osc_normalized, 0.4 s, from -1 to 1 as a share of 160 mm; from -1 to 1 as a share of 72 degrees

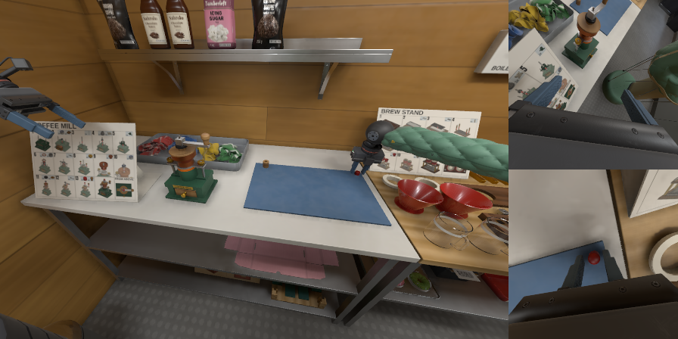R 877 -310 27, 17 0 -99, 0 -100 0, 35. L 470 635 311, 19 -67 -72, -89 -42 15, 110. Camera 144 22 488, 80 18 -58, 22 -98 0

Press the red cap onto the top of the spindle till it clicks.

[-0.001, 0.001, -0.004, 0.003, -0.001, 0.000, 0.82, 0.000, 0.000, 0.000, 0.000, 0.000, 0.000, -1.00]
